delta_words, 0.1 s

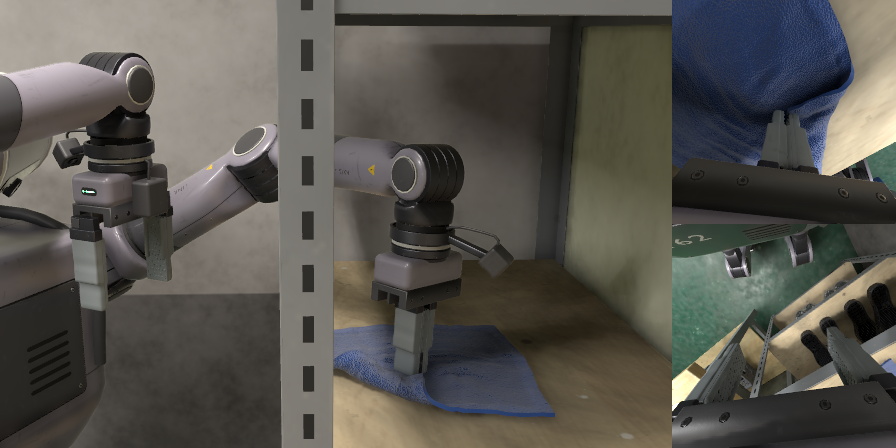R -220 258 771, 0 100 0, 42 0 91, 94. L 84 349 775, -6 100 -5, -71 -8 -70, 4. Camera 1317, 0 24 97, 100 0 0

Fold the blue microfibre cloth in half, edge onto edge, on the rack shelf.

R right 0 L left 1 up 14 near 2 tipaway 0 open 3
